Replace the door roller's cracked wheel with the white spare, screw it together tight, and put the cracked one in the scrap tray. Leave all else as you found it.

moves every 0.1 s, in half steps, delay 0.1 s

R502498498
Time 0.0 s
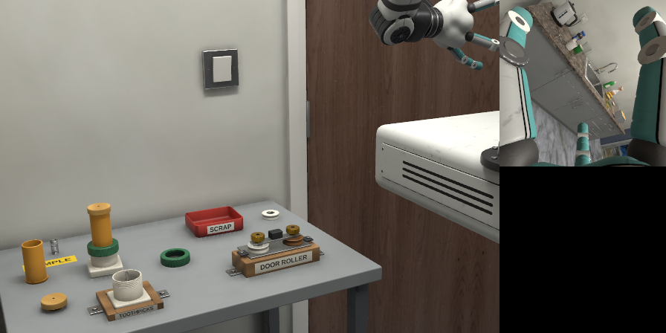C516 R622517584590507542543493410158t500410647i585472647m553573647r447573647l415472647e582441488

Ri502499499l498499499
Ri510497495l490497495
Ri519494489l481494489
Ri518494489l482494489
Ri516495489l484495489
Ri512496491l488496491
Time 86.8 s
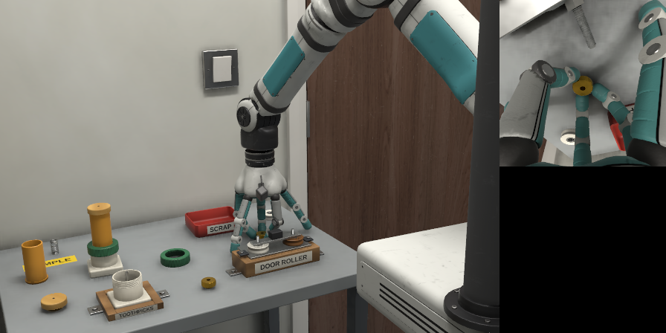C516 R500618556500600500441500580023t500481646i590470645m511516647r488516646l403469642e550491494

R502478500t500498500m502503500r499503500
R504460496500502500500t500496500m503504500r498503500
R507444475500504500500t500497500i501500499m502503500l499500499
R511434453500508500500t500498500i511496493l492497494
R517432430500512500500t500499500i516495490l488496491
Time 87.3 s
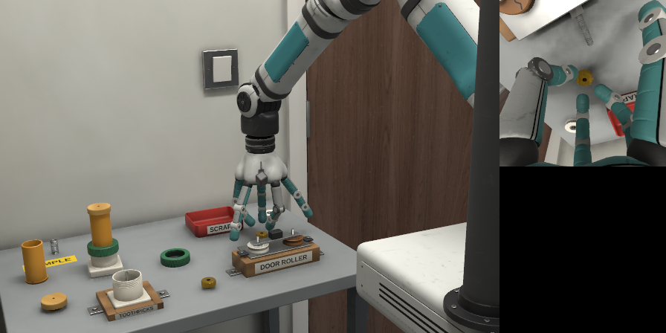C516 R501608552500600500442500582031t500477646i591470645m514520647r486519646l403469642e553487490

R519438416500516500500i515495490l489496492
R520454405500518500500t500499501i512496491l491497492
R520476405498518500500i508498493l494498495
R517508430498512500500i506498495
R510536459498508498500l496499496
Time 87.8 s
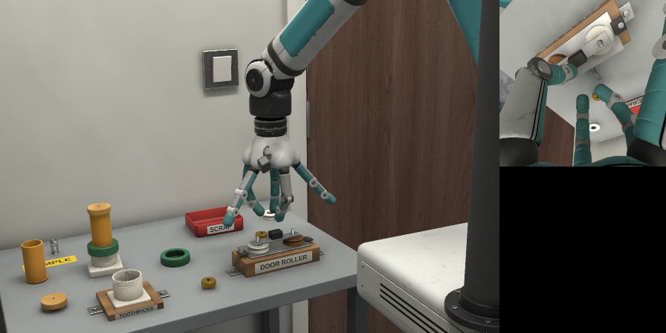C516 R505597529500600501455499590032t500476647i610464631m514520647r486519646l390464632e563474472

R506542481l497499497
R504532496500500500500
R504516500l497499497
hold
hold
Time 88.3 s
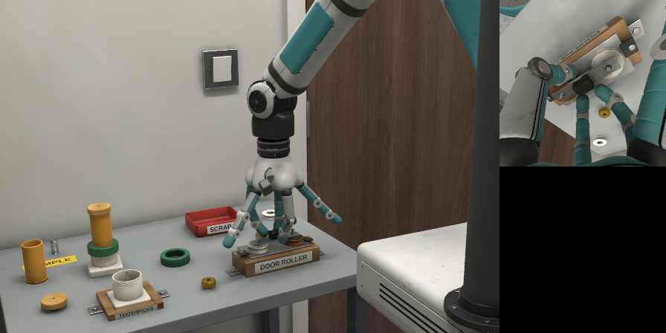C516 R506605525500600500457500590032t500476647i613463629m514520647r486519646l389464631e561474473

hold
Rt500504500m498497500r502497500l499500499
Rt500508500m496494500r504495500
Rt500511500m494492500r506492500
Rt500506500m497495500r503496500
Rt500505500m497495500r503495500l498499498
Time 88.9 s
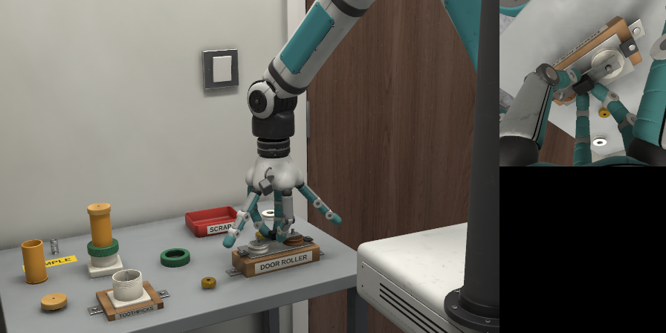C516 R506605526500600500457500590018t500484647i613463629m510515647r490514647l389464631e561474473

R502498498t500504498m498497498r502497498
Rt500508495i498501502m496494496r504494496l501500500
Rt500512493i494502505m494492494r506492494l504501503
R502496500t500512493i493502506m495491494r505491494l507502506
R502492500i494502505r504492495l505502504
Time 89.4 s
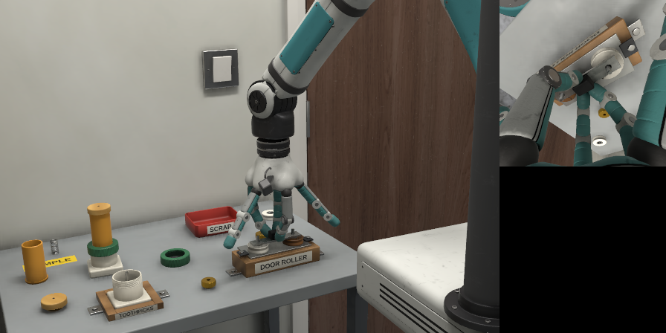C516 R506605525500600500457500590014t500486647i609465633m508513646r492513646l394465635e561474473

R502486500i494502505m497492496r503492496l504501503
R504482498t500511494i494502505l503501502
R504480498i494502504m498492496r502492496l503501502
R502476500
R502468502500502500500r502491496l503501502
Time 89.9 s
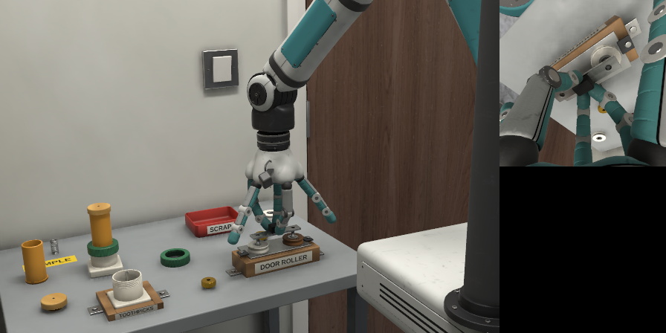C516 R506601525500600500457500590014t500486647i600467640m508513646r492513646l400467640e562473471

R503464508500504500500i495502503l504501502
R507478529500510500500
R513508563500520500500i494502503m498491496l503501502
R515532589500530500500r502491496l504501502
R517540601500534500500
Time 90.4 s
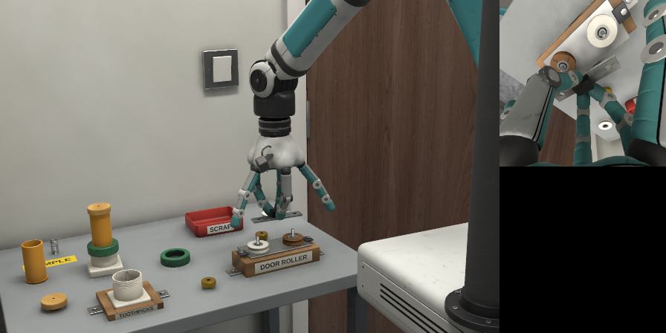C516 R508598535500600500468500595014t500486647i593470643m508513646r492513646l404469642e563474473

R519540603500534500500i496501502m499491496r501491496l502501501
R521540600502536502500l502501501
R517540587502532502500
R513540567502522500500
R508538541502514500500
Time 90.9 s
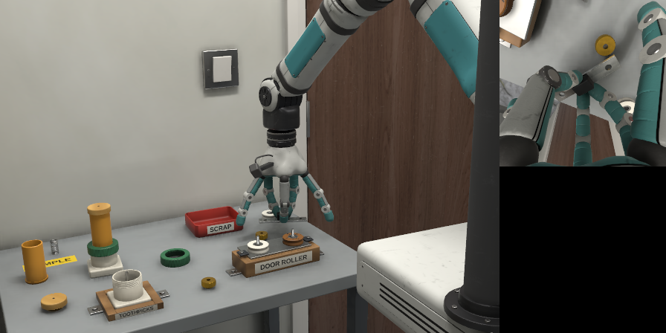C516 R512610562500600499499501600014t500486647i589471645m508513646r492513646l408470644e558486492

R504534516
R502522502t500511493l502501500
R502508498
hold
hold
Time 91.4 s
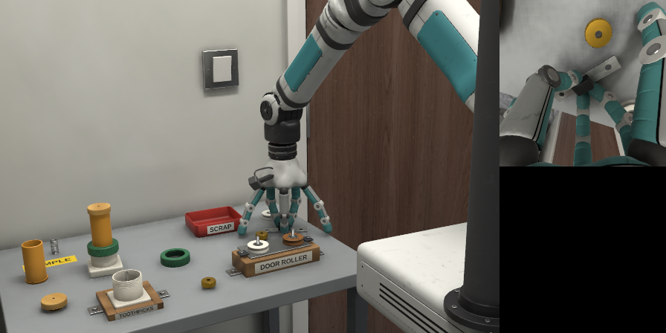C516 R512617566500600500503500600014t500486646i589471645m508513646r492513646l411471645e556492498

Rt500509495m499493497r501493497
R502500498t500503499m500498499r500498499
Rt500499500m500501500r500501500
Rm501501500r499501500
R504498500
R504496500t500499500m501501500r499501500
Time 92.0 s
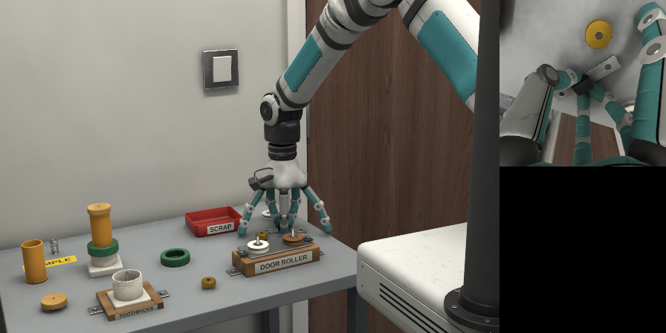C516 R512617565500600500503500600017t500484647i589471645m509514646r491514646l411471644e556492498

R502478500t500497500i502500499m502502500r498502500l499500500
R502456496t500492499i509497495m505505500r495505500l491497496
R504440481500494500500t500490499i513496492m506507500r494507500l488496493
R506434459500484500500t500489500i513496492m507509500r493509500l487496492
R507442429500472500500t500490500i513496491m507509500r493509500l487496491
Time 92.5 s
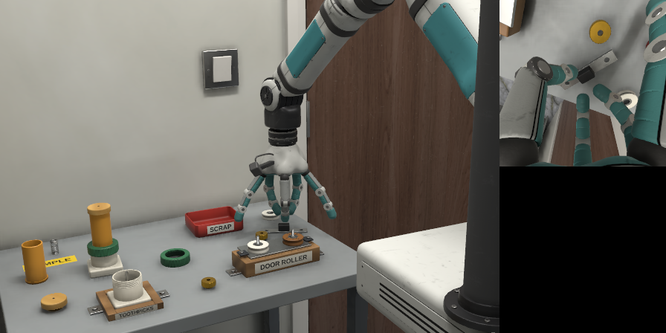C516 R513608563500600500500500600032t500475646i598468640m514519646r486519646l402468640e558487494

R508458401500462500500i510497492
R509466389500458500500t500497500i509497493l492497494
R509472391498458500500l495498495
R509494411498466500500
R507518433498474500500
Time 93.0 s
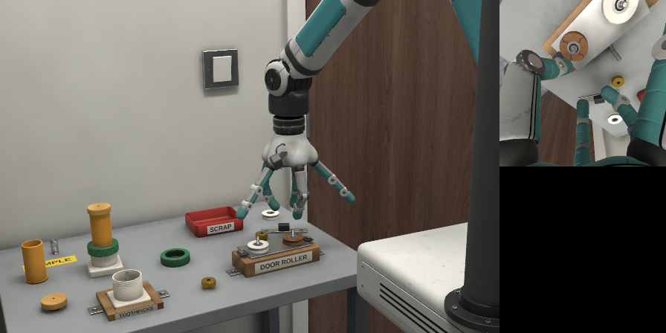C516 R514598536500600501464499593050t500467646i613464629m519527646r481527646l389464631e566474475

R504534463498486500500
R503540488
R502538500l499500500
R502532502500500500500
R502516500
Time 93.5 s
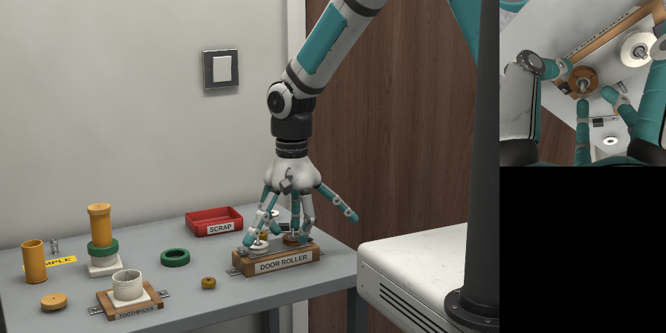C516 R515607529500600500456500590050t500467646i613464630m519527646r480527646l387463628e564474474

hold
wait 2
Rt500501500m500499500r500499500
Rt500505500m498496500r502496500
Rt500508500m495494500r505494500
Rt500505500m494492500r506493500
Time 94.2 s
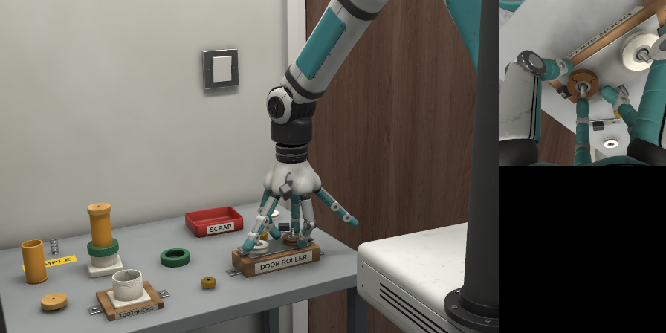C516 R515609529500600500456500590048t500469646i613464630m519526646r481526646l387463629e563475475

Rt500505500m497496500r503497500
Rt500500501m501500500
Rt500505498m498498499r501498499l501500501
Rt500508496i497501503m496494497r504495497l504501503
Rt500511494i493502506m493492495r505492496l507502506
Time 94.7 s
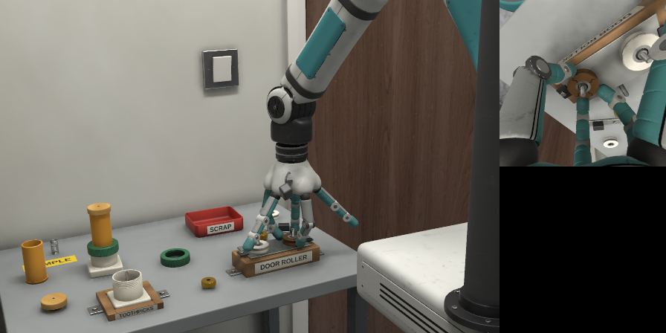C516 R515609529500600500456500590037t500474647i612464630m516522647r484522647l387464629e563475475

R504492500i492502507
R504484500i493502506m494491496r506492496l506502505
R502476498t500510496i494502505l506502505
R502470498i495502504l506502505
R502466500l506502504
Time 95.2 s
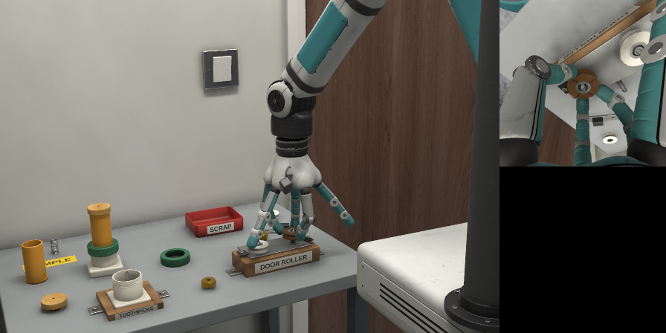C516 R515605529500600500456500590035t500475646i603467638m515521646r485521646l397466637e564474474

R502462500
R500460502502498502500
R493458509509494507500l504501502
R477468529526480521500i499500500l505501503
R457480551546466533500
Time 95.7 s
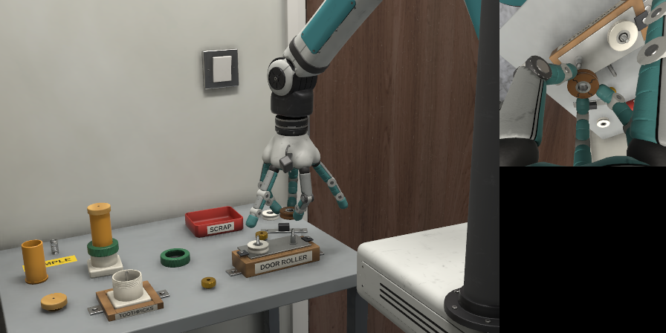C516 R513595532495600506453493588035t500475646i600468640m515521646r485521646l403469642e569471468

R443490566553458531500l504501502
R434496577550452521500i496501502l502501501
R428506584537450504500i494502503
R428514584523454490500i494502503l502501501
R437520575504460477500i495502503
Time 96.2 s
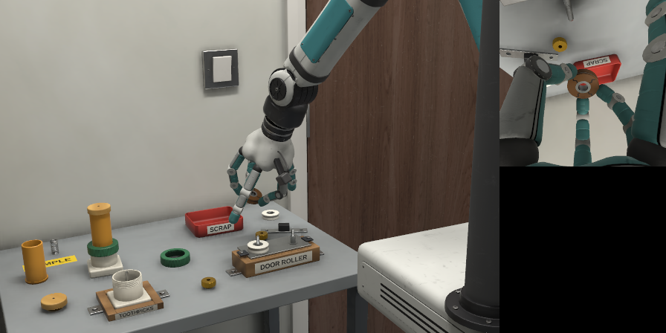C516 R494594552469589535426455550035t500475646i595469642m515521647r485521646l408470644e567472470

R448520562487466469500i495502502
R453518555481470468500
R462518544479474470500
R469518535477480474500
R473516531475482476500
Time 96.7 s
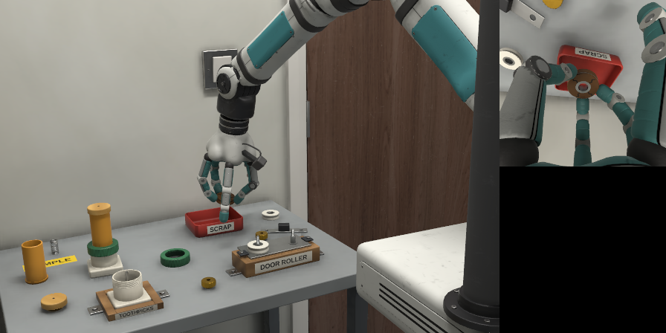C516 R481600567488598514406484529035t500475646i589471645m515521647r485521646l409470645e550488489

R480518524480486480500
R489524513489492487500
R496520504495496494500
hold
R504498500500500502500
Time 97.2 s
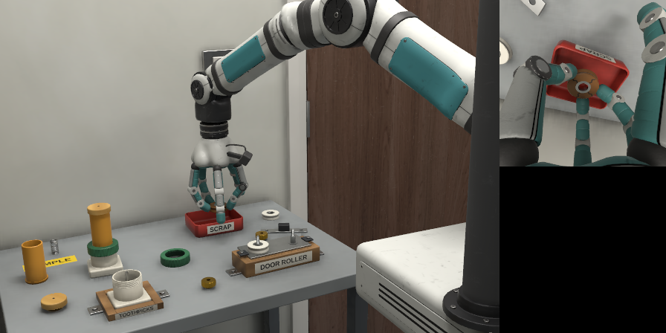C516 R477606572501600500402500521035t500475646i589471645m515521647r485521646l410470645e540506500

hold
R502498500
R500504500500496500500
R496516498500490500500
R496526498500488500500
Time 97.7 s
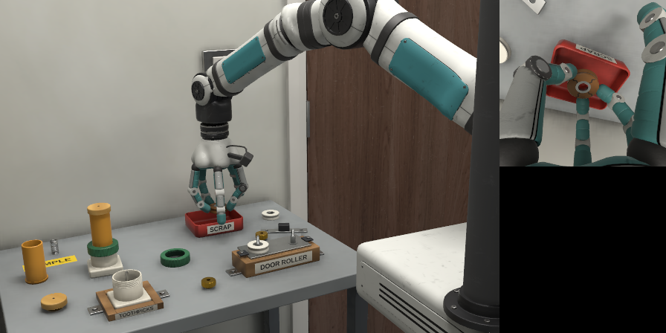C516 R477607572500600500402500519035t500475646i589471645m515521647r485521646l410470645e540506501

R498530498
R500530498
R502524498
R504516500
Rr506494496
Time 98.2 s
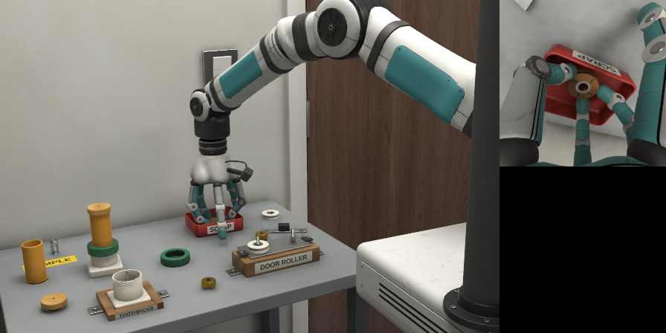C516 R476616572500600500401500514035t500475646i589471645m515521647r485521646l410470645e538510502

hold
R502496498
hold
R502498498t500505498m497496498r503497499
R502500500t500499500m499500500r500500501
Rm500501500r499500500
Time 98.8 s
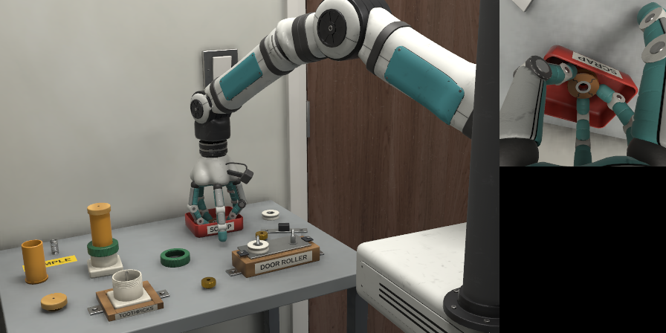C516 R476616572500600500401500515035t500475646i589471645m516521647r485521646l410470645e538511502

Rm500501500r500500499
Rt500500499m501501500r500501499
Rt500499500i502499499m501501500r499501500l499500499
R502488498t500496500i503499499m503503500r498504500l497499499
R502468498m502503500r498503500
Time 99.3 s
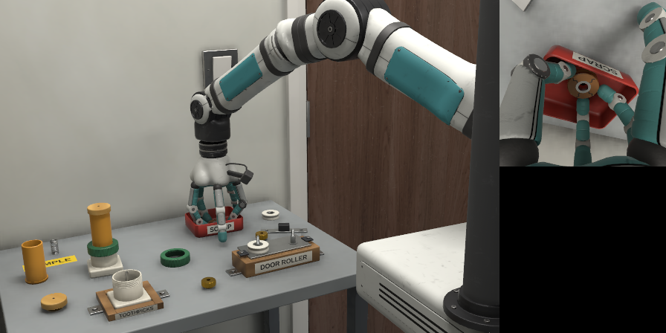C516 R476616572500600500401500515039t500473646i589471645m517523647r484522646l410471645e538511502

R510452497500494500500i510497495l490497494
R521446494500486500500i513496492l490497493
R543452487500466500500t500499500i513496492l490497493
R571470483500438500500i512496491l489496491
R577484488500420500500i509497492r499500500l490497492
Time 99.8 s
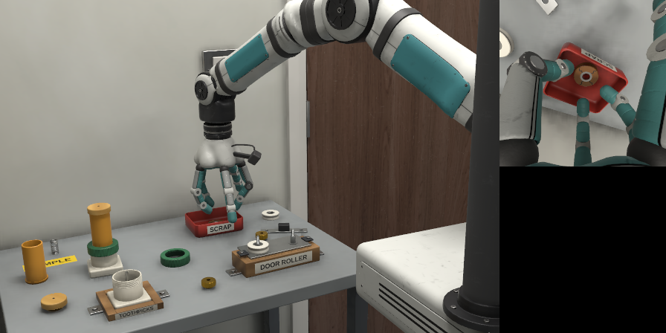C516 R480605570500600500400500501046t500469646i603467638m519526647r482525646l398467638e543503499

R565490503500410500500i507498494l492497493
R550492515500404498500
R544492522500404498500i502499498
R542492532500406500500
R542490552500410500500
